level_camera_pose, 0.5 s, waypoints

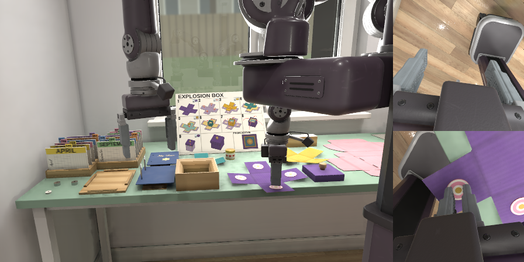R 237 344 753, 0 100 0, 21 0 98, 15. L -112 169 565, 0 100 0, 89 0 45, 94. Base. Camera 375, -1 23 97, 100 3 0
R559586438500600500521500598015 L472542391500600500589500545094 B500500500

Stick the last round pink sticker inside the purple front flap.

R559591438
